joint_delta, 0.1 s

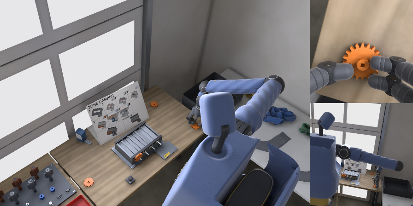R joints -6 82 -22 106 -64 -15 91, 463 -675 18, 0 0 -100, 98 21 0, 21, tips 0 -23 158, 15 21 160, -15 21 160. Torso joints 901. Base. Camera -164 689 1736, 42 -55 -72, -76 -64 5

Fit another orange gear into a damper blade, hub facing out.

R500500500500500500500498t500502500i500498500m500498500 B500500500
